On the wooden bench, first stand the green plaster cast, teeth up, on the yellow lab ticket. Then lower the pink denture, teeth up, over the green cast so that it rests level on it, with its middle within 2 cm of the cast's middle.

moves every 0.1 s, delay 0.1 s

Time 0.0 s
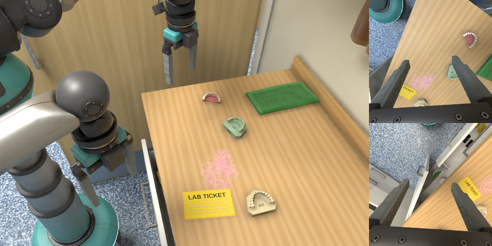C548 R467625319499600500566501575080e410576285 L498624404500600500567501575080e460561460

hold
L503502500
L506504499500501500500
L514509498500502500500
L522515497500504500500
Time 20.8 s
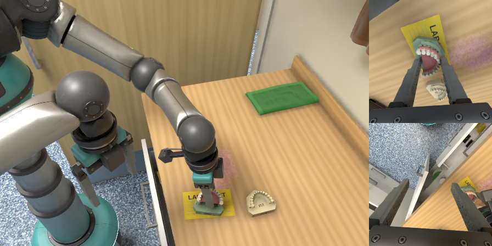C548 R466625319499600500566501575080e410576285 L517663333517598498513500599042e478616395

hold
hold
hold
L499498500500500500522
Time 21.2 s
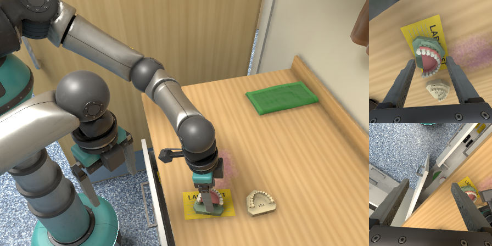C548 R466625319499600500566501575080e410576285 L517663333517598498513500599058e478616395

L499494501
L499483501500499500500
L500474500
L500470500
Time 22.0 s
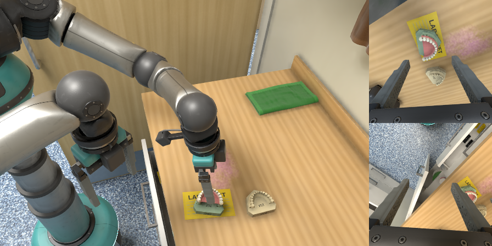C548 R466625319499600500566501575080e410576285 L516647333517598498512500599080e480611393

Le502497500
hold
hold
hold
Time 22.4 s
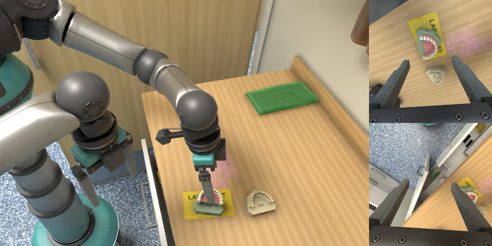C548 R466625319499600500566501575080e410576285 L517646333517598498512500599080e481609394

hold
hold
hold
hold
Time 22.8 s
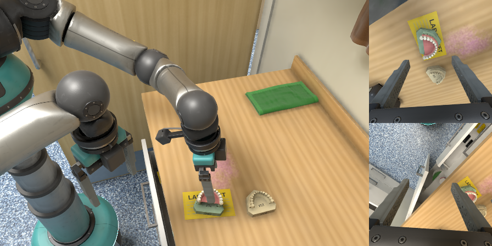C548 R466625319499600500566501575080e410576285 L517646333517598498512500599080e481609394

hold
hold
hold
hold
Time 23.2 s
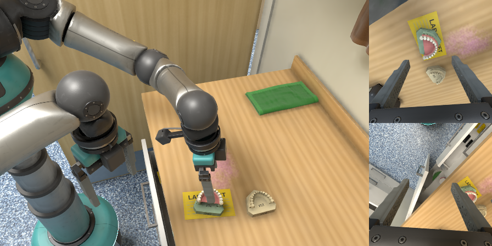C548 R466625319499600500566501575080e410576285 L517646333517598498512500599080e481609394

done
